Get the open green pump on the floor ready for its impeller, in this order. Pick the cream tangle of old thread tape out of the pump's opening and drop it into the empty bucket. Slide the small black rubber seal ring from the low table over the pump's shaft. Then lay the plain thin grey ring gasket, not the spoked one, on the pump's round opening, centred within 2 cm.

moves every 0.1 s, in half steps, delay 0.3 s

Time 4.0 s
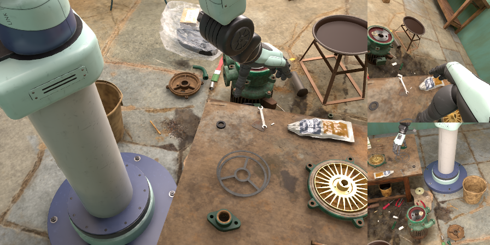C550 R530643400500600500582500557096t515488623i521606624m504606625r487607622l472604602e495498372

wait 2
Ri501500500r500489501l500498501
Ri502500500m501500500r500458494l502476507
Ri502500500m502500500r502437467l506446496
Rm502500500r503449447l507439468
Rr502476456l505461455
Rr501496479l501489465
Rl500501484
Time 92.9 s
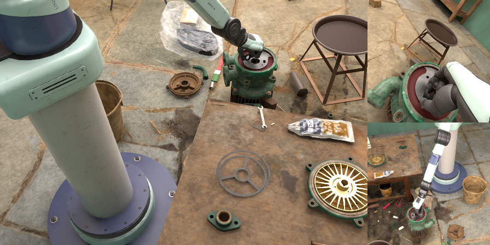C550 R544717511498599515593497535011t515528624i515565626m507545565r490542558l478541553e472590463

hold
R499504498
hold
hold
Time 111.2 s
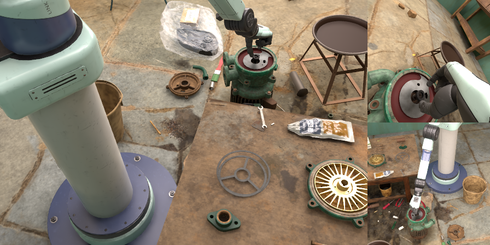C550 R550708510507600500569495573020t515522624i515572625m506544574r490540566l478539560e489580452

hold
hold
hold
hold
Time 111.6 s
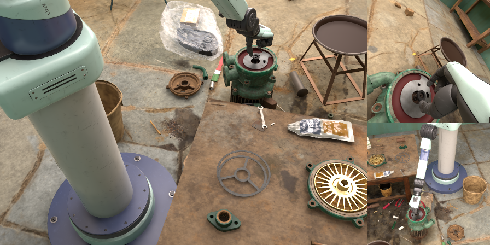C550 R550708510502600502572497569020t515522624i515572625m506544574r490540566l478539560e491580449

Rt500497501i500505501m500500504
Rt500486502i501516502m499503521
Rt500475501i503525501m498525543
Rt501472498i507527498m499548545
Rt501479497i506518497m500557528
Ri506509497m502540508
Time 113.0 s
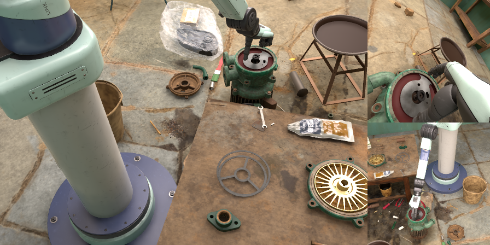C550 R550708510502600502572497569092t515493624i524599625m506602625r490540566l478539560e491579450

Rt500506500i500494500m500494500
Rt500506500i500494500m500494500
Rt500506500i500494500m500495500
Rt500506500i500494500m500495500
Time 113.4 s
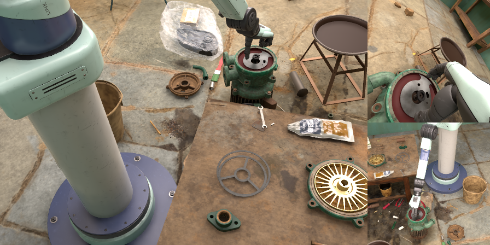C550 R550708510502600502572497569077t515501624i524592625m506596625r490540566l478539560e491579450

Rt500505500i500494500m500495500
Rt500505500i500495500m500495500
Rt500505500i500495500m500495500
Rt500504500i500495500m500495500
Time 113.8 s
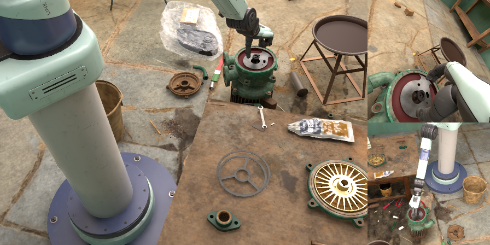C550 R550708510502600502572497569063t515508624i524584625m506589625r490540566l478539560e491579450

Rt500504500i500495500m500495500
Rt500504500i500495500m500495500
Rt500504500i500495500m500495500
Rt500504500i500496500m500495500
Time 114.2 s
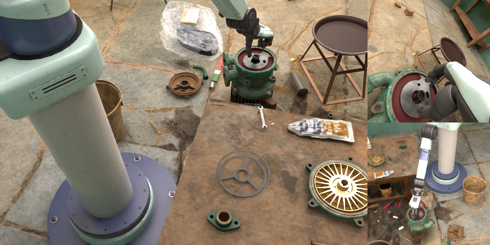C550 R550708510502600502572497569051t515514624i524578625m506583625r490540566l478539560e491579450

Rt500504500i500496500m500495500
Rt500504500i500496500m500496500
Rt500504500i500496500m500496500
Rt500504500i500496500m500496500
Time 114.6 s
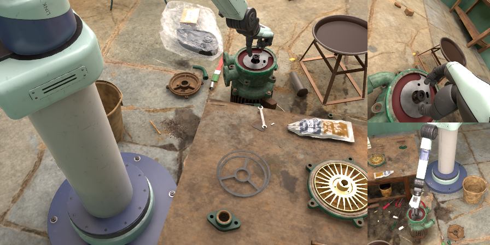C550 R550708510502600502572497569040t515518624i524572625m506576625r490540566l478539560e491579450

Rt500504500i500496500m500496500
Rt500504500i500496500m500496500
Rt500504500i500496500m500496500
Rt500504500i500496500m500496500
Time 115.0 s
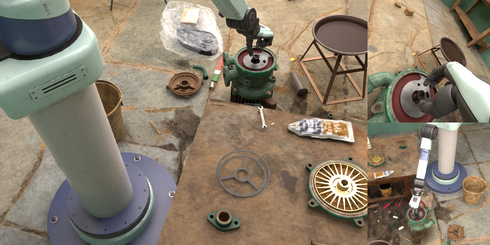C550 R550708510502600502572497569031t515523624i524567625m506571625r490540566l478539560e491579450

Rt500504500i500495500m500496500
Rt500504500i500495500m500496500
Rt500504500i500495500m500496500
Rt500504500i500495500m500496500
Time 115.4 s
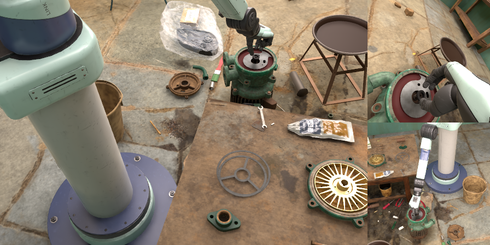C550 R550708510502600502572497569021t515528624i524562625m506566625r490540566l478539560e491579450

Rt500504500i500495500m500496500
Rt500504500i500495500m500496500
Rt500504500i500496500m500495500
Rt500505500m500495500
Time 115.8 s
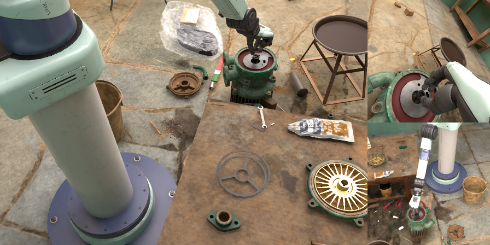C550 R550708510502600502572497569011t515532624i524556625m506561625r490540566l478539560e491579450

Rt500505500m500495500
Rt500505500m500495500
Rm500498500
Rt501509497i499495498m500496498r500500499l500500499
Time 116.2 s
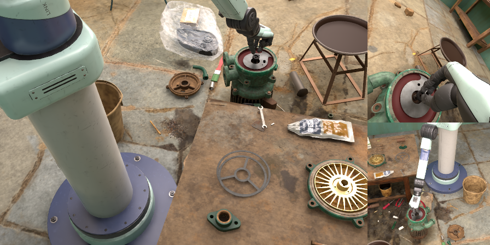C550 R550708510502600502572497569001t515537624i524551626m506556625r490540566l478539560e491579450

Rt502522490i497489495m499491494r500500497l501500498
Rt503525488i496487494m499489493l501501497
Rt502515494i497492497m500494497r500500497
Rt501505499i499497499m500498500r500500497l501501497
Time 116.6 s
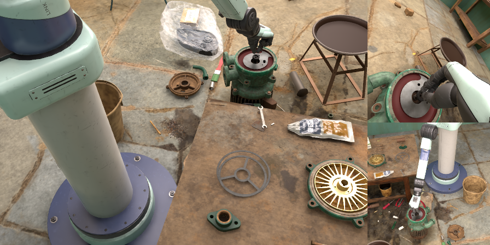C550 R550708510502600502572497569000t515542624i524550625m506551625r490540565l478539559e491579450

Rt500499500i500499500m500501501r500500497
Rr500500497l500500498
Rl500500498
R502502499501500497500t500499499i500501499m500502500r500500501l501500500
R501504497502500496500t500495500i501506500m500505501l500500503
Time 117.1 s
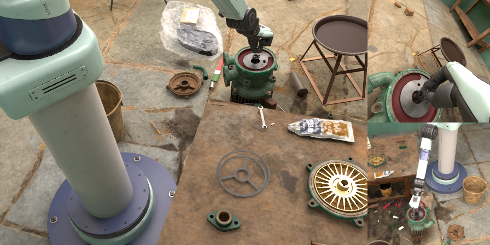C550 R550708510502600502572497569000t515543624i524551626m506551625r490540561l479540555e491579450

R501508497503500493500t500493501i501507500m500507501r500500506
R501508497504502492500i500507500m500506501
R499508498503500491500r500501503l500500502
R501506497503500491500i499501500m500501500r500500502
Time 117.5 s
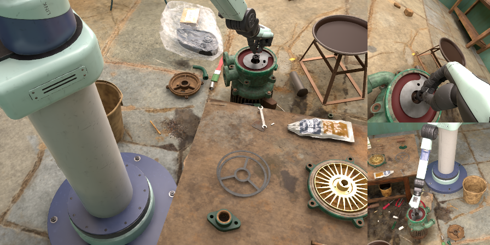C550 R551708509504600503572495569000t515540623i524554625m506554625r490540561l479540556e490580450

R501508497503500491500l500500502
R501508497
R499508498501500494500
R500508500l500499501
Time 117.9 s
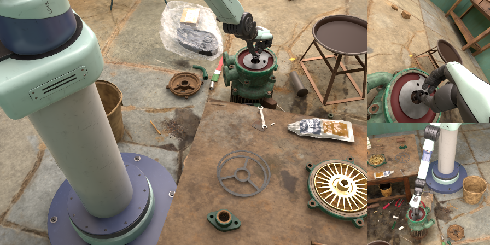C550 R551709509509599505572490569008t515535624i524558625m506559626r490540566l479540558e487581454

R500510500
R502508499
R502506499
hold
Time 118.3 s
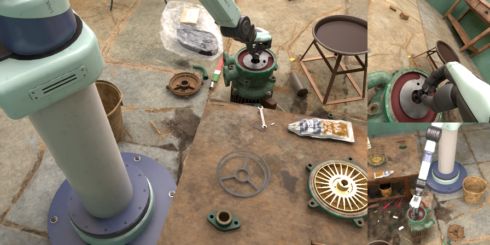C550 R551711509512599506571487569008t515535624i524558625m506558626r490540566l478539560e485583455

hold
hold
R500500500498498501500t500505500i500495500m500495500
R498500501497494502500
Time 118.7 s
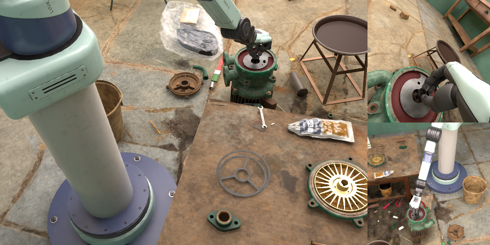C550 R551712509512599506571487569008t515535624i524558625m506558626r490540566l478539560e484585455

R498498501495488503500t500505500i500494500m500494500
R498498501492482506500t500503500i500496500m500495500
R499498503490478507500t501507497i499497498m500497498r500500499l501500499
R499498503490476507500t501510497i499494498m500495498r500500498l501501498
R501496502492480506500t501511497m500495498r500500497l501500497
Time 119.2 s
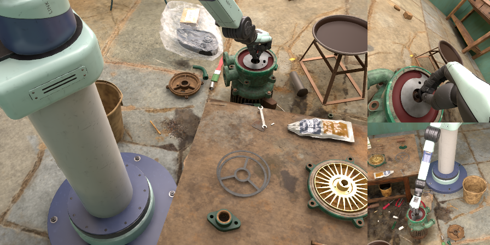C550 R551712509511599504568490572000t515540625i524553626m506553626r490540566l478539560e486584453

R504494499495486503500t501510497i499494498m500495498r500500497l500500498
Rt501511496i498494498l500500498
R502500499t501511496i498494498m499495497r500501498
Rt501513495i498493497m499494496l500501499
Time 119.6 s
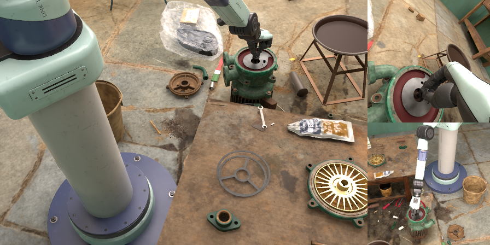C550 R551712509507600499559497581000t515543624i524551625m506550625r490540564l479539558e494586440

R498504501t501509497i498494498m499495498r500500497l500501498
Rt500503499i499498499m500499499r500500497l501501498
Rr500501498l500501498
R500502500t500502499i500498499m500499499l500500499
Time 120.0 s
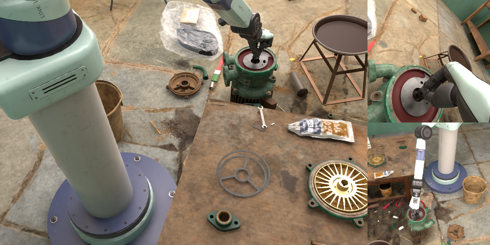C550 R551712509507600498557497582000t515544624i524550625m506550625r490541562l479540556e496589436

Rt500503499r499501500
Rr499500501l500500501
hold
Rr500500501
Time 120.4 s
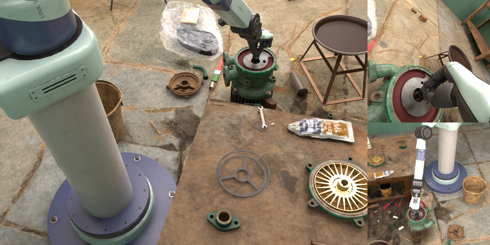C550 R551712509507600499557497582000t515543624i524551625m506551625r490541559l478541554e495589435

hold
Rt500502500i499499500m501500500r500500501l501499501
Rt500498500i500502500m501503500r500499503l501498503
Rt500495500i500505500m500505500r500499505l500499504
Rm500504500l500499504
R500500500i500505500l500500502
Ri500504500r500500501
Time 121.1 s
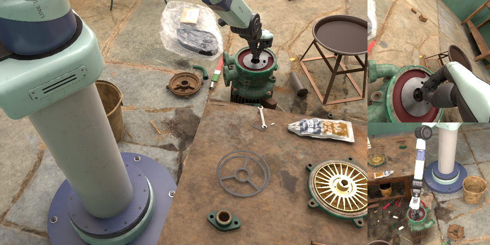C550 R551712509506600499557497582000t515542624i524551625m507553625r490541562l479539557e495589435

Ri500503500
Ri500500501
Ri500499500
hold
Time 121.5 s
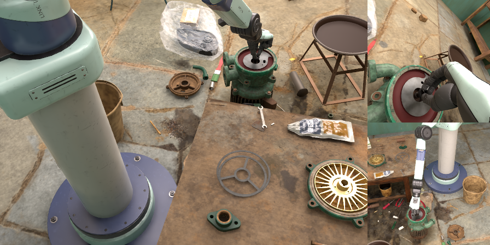C550 R551712509507600499557497582003t515538624i524557625m506556625r490540566l478539559e495589435

hold
R502500499i500499500
R503500498
hold
hold
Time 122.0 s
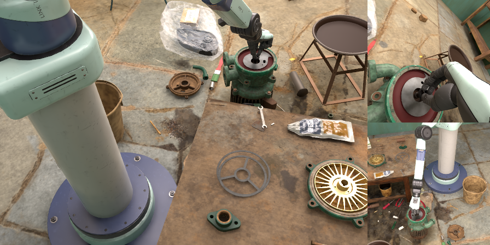C550 R551712509507600499557497582003t515538624i524556625m506556625r490540566l478539559e495589435

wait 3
R502500499
R502502499502500499500
R501504497
R499506498501500497500
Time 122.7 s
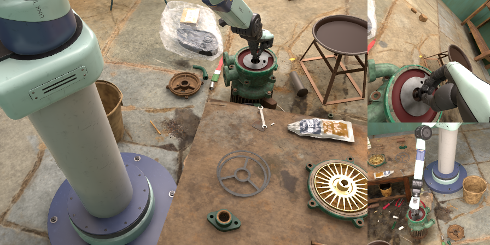C550 R551712509507600499557497582003t515538624i524555625m506556625r490540566l478539559e496590435

R497506499
R497508499496500498500
R497510499i500501501
R494512499
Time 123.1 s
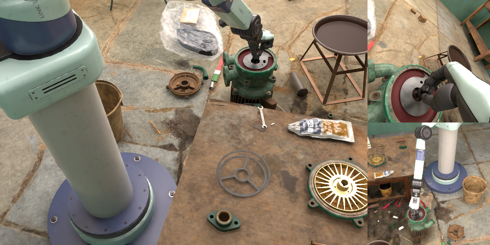C550 R552712509507600500557496582002t515538624i524555625m506556625r490540566l478539559e495590435

R493514497494500499500i500502501
Ri501504501
R492516496
Rt500501500i501505501
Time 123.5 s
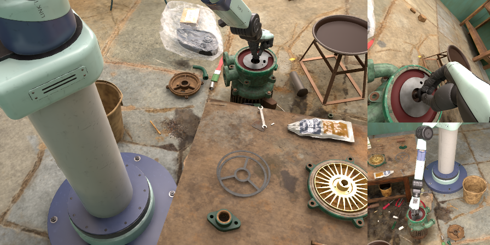C550 R552712509508600499557496582001t515538624i523553625m506556625r490540566l478539559e495589437

Ri501505502
Ri501506502
hold
hold
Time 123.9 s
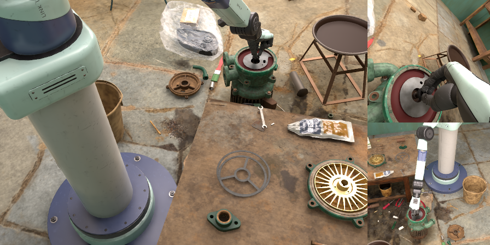C550 R552712509509600497557497582001t515538624i523553624m506556625r490540566l478539559e494589439

R492516496498500501500i501507502
R491516497499500503500i501507503
R489514498t501500500i502508503
R489514498499500503500
R486516497499500503500i502509503
R487514499501500504500
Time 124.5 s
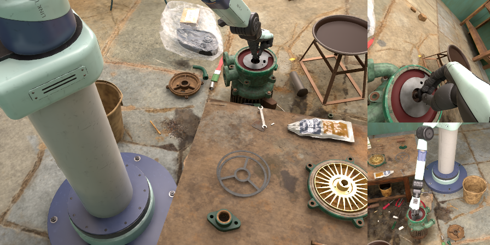C550 R552712509509600498557497582001t514538624i523553625m506556625r490540566l478539559e494589438

Ri502508502
Rm500500501
hold
Ri502508502
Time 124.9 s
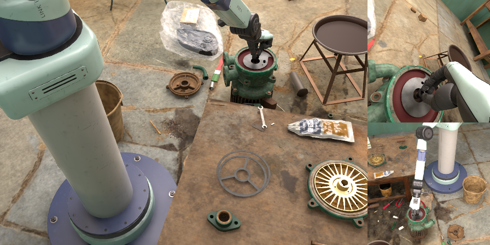C550 R551713509507600498557497582001t515539624i523554626m506556625r490540566l478539559e494590437

Rm500500501
Ri502508502
R489514498
Rt500499501m500500502
hold
Re495504506
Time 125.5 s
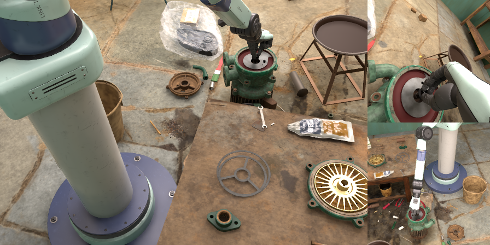C550 R551713509507600499557497582002t515538624i524555625m506555625r490540566l478539559e495590436

hold
Ri500501500
Ri499494499m501503502
R493514497500498507500i498493498e495520489
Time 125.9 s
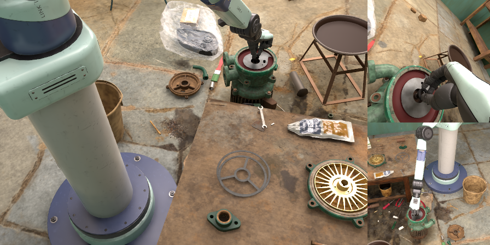C550 R551712510507600499557497582004t515538625i525561627m506554625r490540566l478539559e494590437

R498514494499500513500m501504502e495530479
R500516490500500517500t500500499m501505502e490534485
R502512492501500519500e484530499
R501508494i500497499m500506503e487518506
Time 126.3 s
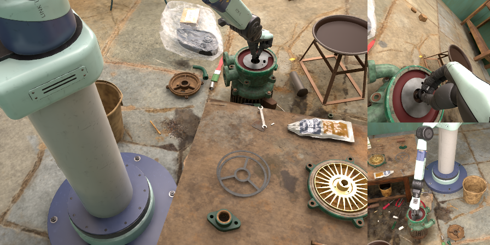C550 R551713510506600498557498582002t515538625i524557626m506553625r490540566l478539559e494590437

R501506497e492510506
R500502500i499495499e498502504
R500498500m500505503e501496502
R498496501i499496499e503494501
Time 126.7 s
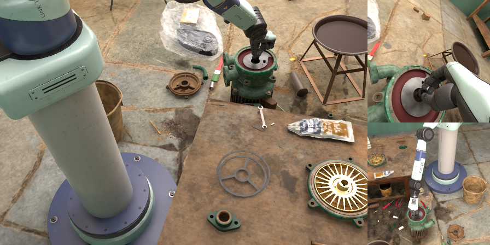C550 R552712509497600499557502582003t516538624i524558626m507554625r490540566l478539559e493593436

R497496499500502500500e505488504
R496496501501514502500i500499499
R494496499500526500500i500501500m500501499
R496498498500524500500i500502501m500497498
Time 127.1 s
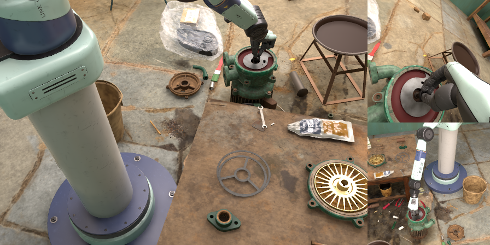C550 R552712509497600499557503582002t515538624i524554625m506558627r490540566l478539559e493592437

R499498498i500502501
Rm500497499
hold
R500500500
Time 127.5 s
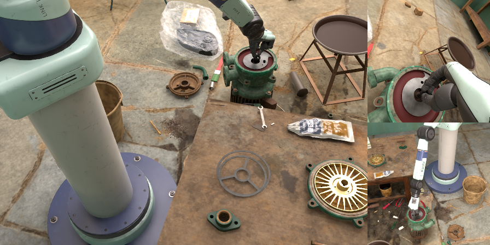C550 R551712509496600500567503574003t515538624i523555625m506558626r490540566l478539559e493587441

hold
R500502500
hold
R500504500
hold
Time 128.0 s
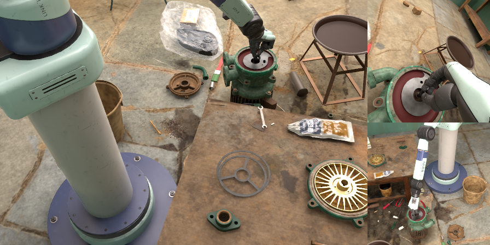C550 R551711509497600500567503574002t515538624i523555626m506556626r490540566l478539559e493587442

hold
hold
hold
R502500499
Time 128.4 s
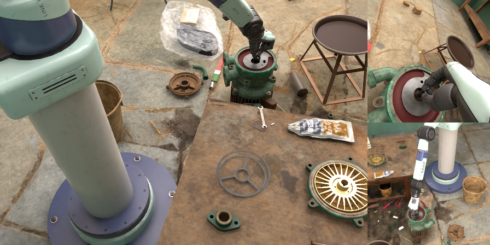C550 R551712509497600500567503574002t515538624i523555626m506556626r490540566l478539559e493588442

R503500498499500498500
hold
R503500498498500497500
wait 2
R501502497499500498500
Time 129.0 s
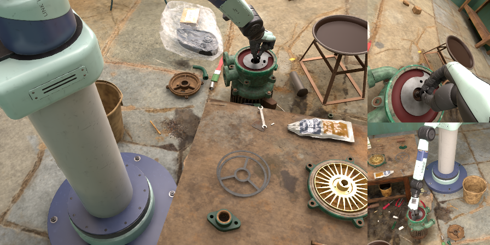C550 R552712509497600499567503574002t515538624i523555626m506556626r490540566l478539559e492588442

R499504498
hold
R500504500
hold
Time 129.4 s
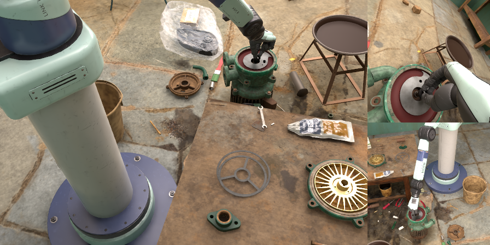C550 R552712508499600498567502574002t515538624i523555626m506556626r490540566l478539559e492587443

hold
hold
R499502498i501501500
hold
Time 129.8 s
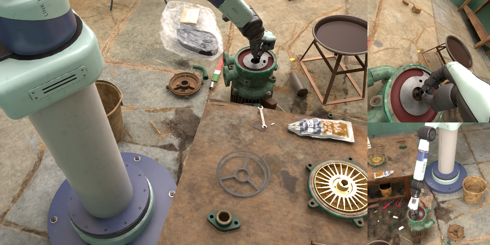C550 R552712508499600498567502574002t515538624i523555625m506555625r490540566l478539559e492588443

R497502499
hold
R497504502i500502501
R495504503
hold
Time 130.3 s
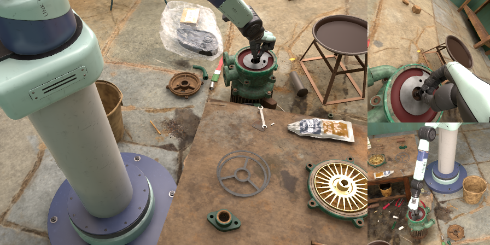C550 R552712508499600498567502574002t515538624i524555625m506555625r490540566l478539559e492588443

R495504503
R495504503
hold
Rm500501500
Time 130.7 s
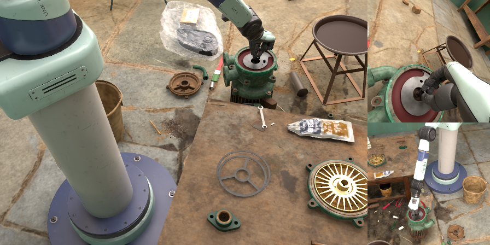C550 R551712509499600498567502574001t515538624i524555625m506555625r490540566l478539559e492588443

hold
Ri500503500
hold
hold
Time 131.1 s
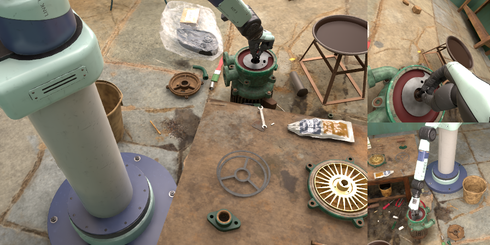C550 R551712509499600498567502574001t515538624i524555625m506555625r490540566l478539559e491588444

Ri501502501
hold
hold
R500500500t500499500i501503501m500501501
